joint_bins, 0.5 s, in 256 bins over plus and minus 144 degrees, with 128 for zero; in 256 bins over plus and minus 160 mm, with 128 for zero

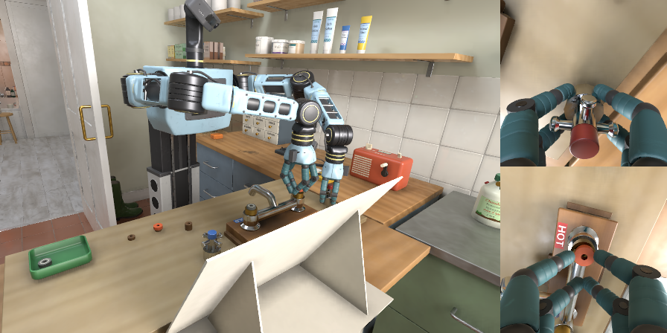R joints 95 10 -101 66 -82 82 -128, 545 -26 120, 0 0 -100, 100 5 0, 20, tips 18 -17 131, 19 19 131, -19 5 131, -19 -7 131. L joints 99 18 -128 65 -65 63 149, 573 148 36, 0 0 -100, -36 93 0, 21, tips 18 19 130, 19 -18 130, -19 -17 130, -19 18 130. Torso joints 771. Base. Camera 914 -685 446, -60 72 -34, 76 65 5

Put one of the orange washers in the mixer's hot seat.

128 128 128 128 128 128 128 12 128 128 128 128 128 128 128 128 128 128 128 128 128 128 128 128 128 128 128 13 128 128 128 128 128 128 128 128 128 128 128 128 128 128 128 128
